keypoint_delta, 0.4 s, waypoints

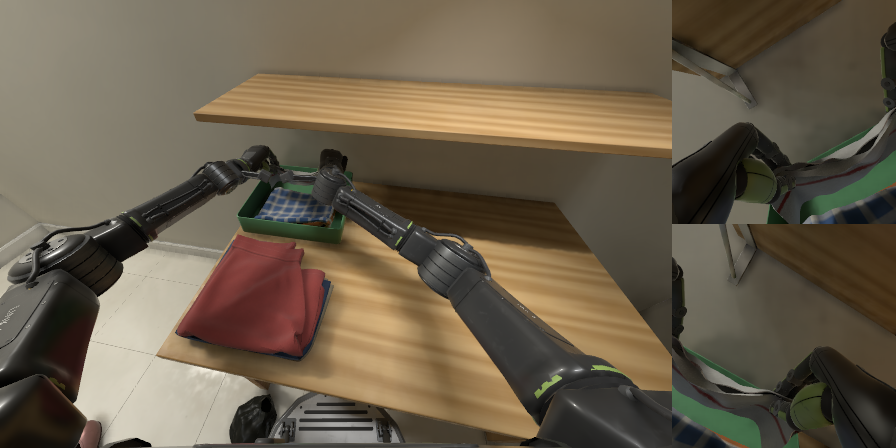R -30 395 612, -7 79 61, 13 -60 79, 0, tips 16 36 125, 22 51 126, 5 50 127, -12 47 122, -28 49 109. L -197 400 638, 26 79 55, -12 60 -79, 0, tips 14 -39 125, 19 -55 126, 4 -53 126, -12 -45 120, -28 -49 110. Base. Head 0 46. Camera 535, 0 72 69, 100 0 0

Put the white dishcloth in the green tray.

R502509517499507491500503499t502533485i498482492m500489494r500500500l500500500 L502510517498503495498504496t505468485i501518492m500511495r500500500l500500500 B500500500
